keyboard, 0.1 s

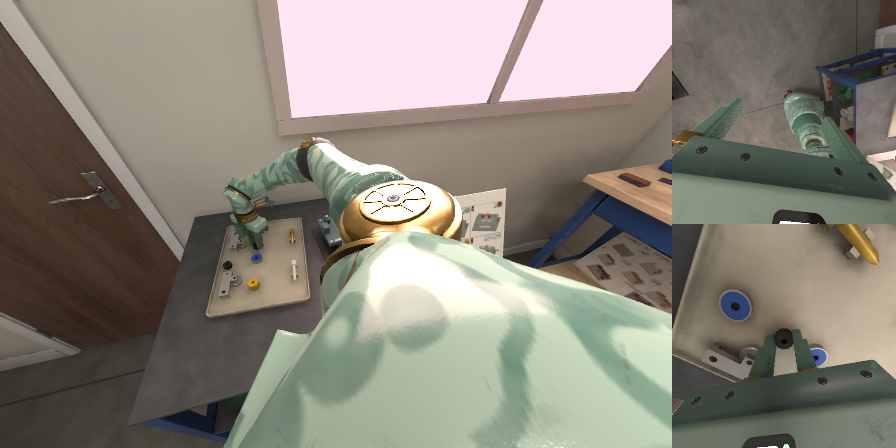R -274 572 527, 0 100 0, 87 0 -49, 25. L -496 173 -293, -1 100 0, 27 0 96, 110. Base. Head -74 42. Camera 597, 0 67 74, 100 0 0

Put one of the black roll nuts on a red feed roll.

R> d2 r18 q1 x24
